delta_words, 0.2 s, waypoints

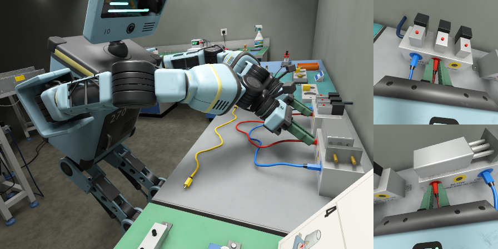R 295 315 538, 72 60 -34, -42 -1 -91, 13. L 378 314 719, 75 58 -31, -38 0 -92, 13. Base. Camera 374, -4 41 91, 99 11 0

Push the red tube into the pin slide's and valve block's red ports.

R right 15 down 1 near 7 tipright 1 close 12 L right 3 up 5 tipright 1 close 13 B500500500
